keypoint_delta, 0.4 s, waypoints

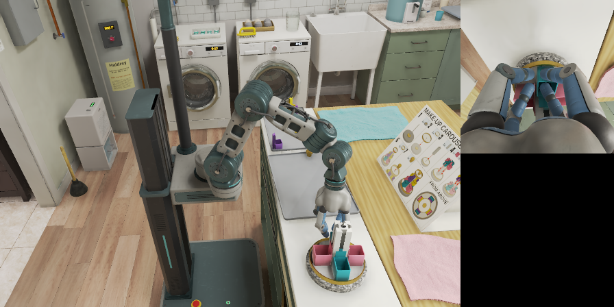R 270 874 772, -1 98 -20, 61 -15 -78, 22, tips 0 -20 157, 21 0 158, 0 21 157, -20 0 157. Base. Camera 961, -3 59 81, 100 5 0

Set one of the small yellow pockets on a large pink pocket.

R501471536499501503505500497t500500500i500500500m500500500r500500500
